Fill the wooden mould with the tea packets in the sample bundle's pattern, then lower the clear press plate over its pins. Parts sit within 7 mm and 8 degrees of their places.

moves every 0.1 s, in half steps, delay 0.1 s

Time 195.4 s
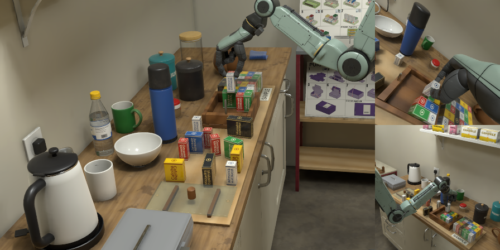C525 R526648677497600502404497527011t520535648i521577650m509553576r486551568e621631629

R503522500
R501528499
R503532500
R503532503
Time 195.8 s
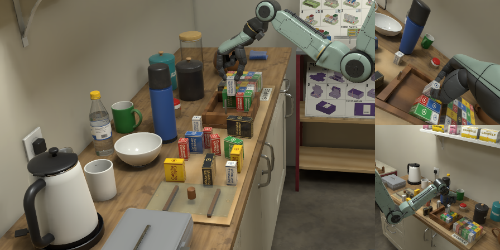C525 R527652678496600502404495529011t520535648i521577650m509553576r486551568e623632627

R503532503
R501532501
R503528500
R503518500t501505499i501495499m500501500r500501500
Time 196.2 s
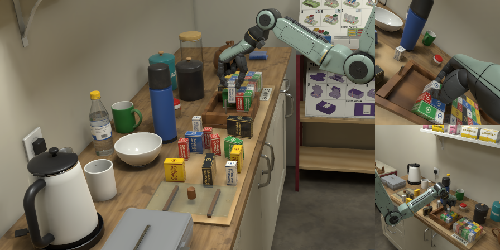C525 R527660678496600501404496529011t520535648i521577650m509553576r486551568e625633626

R501512501t500502500i500498500m500501500
Rt500499500i500501500m500499500r500499500
R500502500m500499500r500499500
Rt500499500i500501500
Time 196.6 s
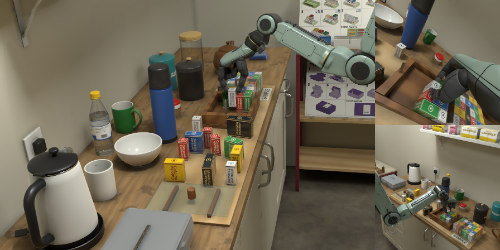C525 R527663678496600502404495529012t520534648i521578650m509554576r486551568e626633625

Rt500499500i500501500
Rt500497500i499503500
Rt500494500i499506500m500500504r500499503
Rt500494500m500500507r500499506
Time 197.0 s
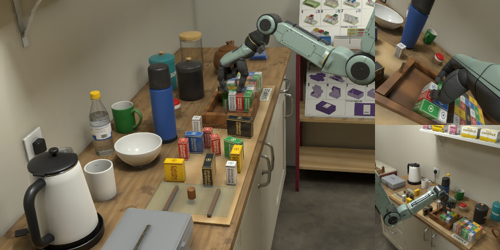C525 R527663678496600502404495529015t520533648i521580650m509553576r486551568e626633625

Rm499499510r500498508
Rt500499500m499500507r500499507
R500494500t500496500i500504500m500500506r500499505
R501486499t500493500i499507500m500500503r500500503
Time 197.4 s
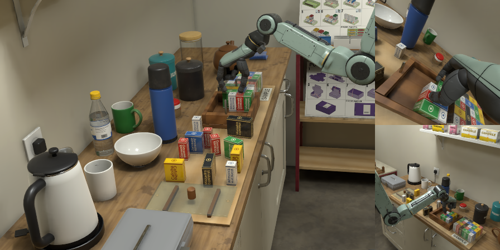C525 R527663678496600502404495529022t519527648i520585650m508552586r486548576e626633625

R500478494500502500500t500490500i499509500m500500502r500500502
R499476486t500489500i500510500
R502476472500504500500t500489500i500511500
R502480459500506500500t500489500i500511500m500500501
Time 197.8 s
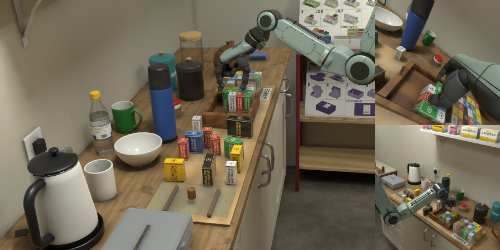C525 R527659677495600502405495530037t519517648i519595650m508552589r486548579e626633625

R500484449t500489500i500511500
R502492445500504500500t500490500i500509500
R502496445500506500500
R503498443499506499500
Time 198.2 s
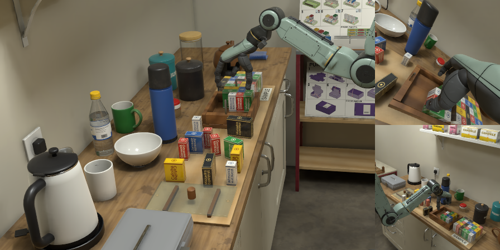C525 R528655666495600502406495534058t519503649i519609650m508552590r486548580e629634620

R502498442499506499500
R502500442
R502502442500504500500
R503502443497506500500
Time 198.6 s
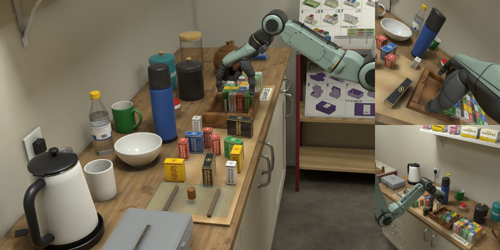C525 R528655653496600502407495537062t519500648i519611650m508552590r486548580e632636615

R502504445497506500500
R500508446500504500500
R502518450500504500500
R501524457499504499500
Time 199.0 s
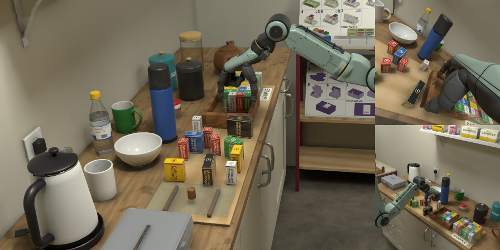C525 R529656641496600502409495542062t519500648i519611650m508552590r486548580e636636612

R501528469499504499500
R501530482
R501524493500502500500
R501514499
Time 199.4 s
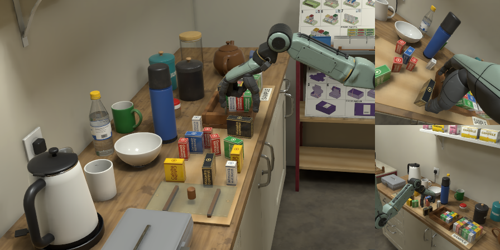C525 R529662634496600502410496544062t519500648i519611650m508552590r486548580e639637610

R500508500
hold
hold
hold
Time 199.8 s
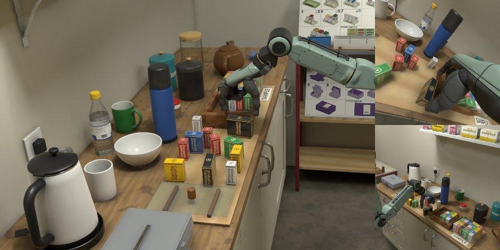C525 R529664634496600502411496545062t519500648i519611650m508552590r486548580e640637609

R499512499
R499524499
R500528500
R500526500t500503500i500499500
